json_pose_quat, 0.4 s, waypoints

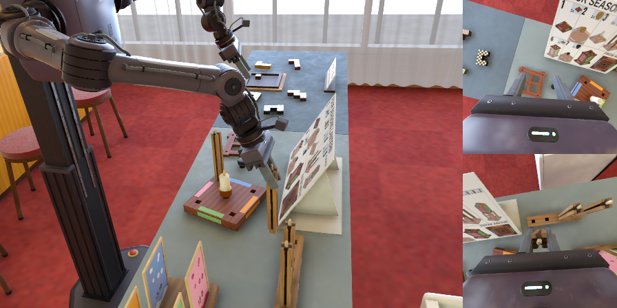R 668 -199 1065, 41 0 -91, -2 -100 -1, 23. L 473 322 1134, 49 12 -87, 24 -97 0, 58. Base. Camera 828 -1044 1694, -25 80 -54, 96 27 -6
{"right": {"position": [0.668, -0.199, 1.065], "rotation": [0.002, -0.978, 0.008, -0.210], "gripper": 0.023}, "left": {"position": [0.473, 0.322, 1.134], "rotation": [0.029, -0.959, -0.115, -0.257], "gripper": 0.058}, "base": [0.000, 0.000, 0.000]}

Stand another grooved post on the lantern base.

{"right": {"position": [0.536, -0.124, 1.091], "rotation": [-0.016, -0.975, 0.084, -0.205], "gripper": 0.000}}
